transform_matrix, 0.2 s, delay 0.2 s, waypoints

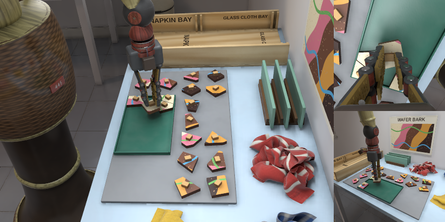R 470 93 81, 1 -1 -100, -70 -71 0, 17. Camera 970 -654 768, -40 66 -64, 89 45 -9
matrix: 0.712 -0.702 0.008 0.470 -0.702 -0.712 -0.014 0.093 0.015 0.004 -1.000 0.081; gripper: 0.017

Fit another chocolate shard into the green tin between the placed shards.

matrix: 0.244 -0.970 0.002 0.438 -0.970 -0.244 -0.005 0.144 0.006 -0.001 -1.000 0.076; gripper: 0.015
